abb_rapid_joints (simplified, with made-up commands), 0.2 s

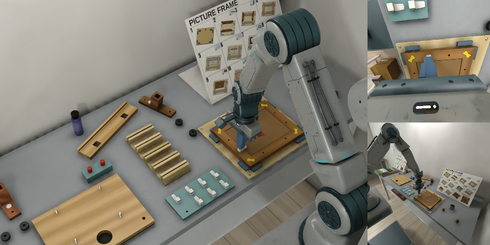R joints 4 39 -8 120 13 22 67, 483 -78 60, 0 0 -100, 100 2 0, 0. Torso joints 516. Base. Camera -223 643 1224, 55 -40 -73, -58 -81 0
MoveAbsJ [4.0,38.5,-7.7,119.9,13.0,22.4,66.8], v10, fine, tool0;
g_MoveTo 0.0;
Set_torso [516.3];
Set_base [0.0,0.0,0.0];

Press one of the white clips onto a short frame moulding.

MoveAbsJ [4.3,39.7,-7.3,119.7,13.2,21.4,66.5], v40, fine, tool0;
Set_base [-0.1,0.0,0.0];
